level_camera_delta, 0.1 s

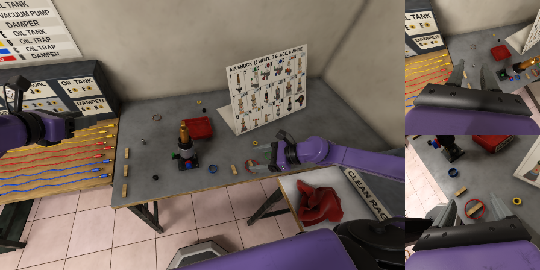R 200 589 331, -71 66 24, 32 0 95, 77. L -325 362 331, 23 61 76, 95 0 -30, 39. Base. Camera 651, 0 80 60, 100 0 0

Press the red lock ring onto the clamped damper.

R500501500500500499500 L500500500 B500500500
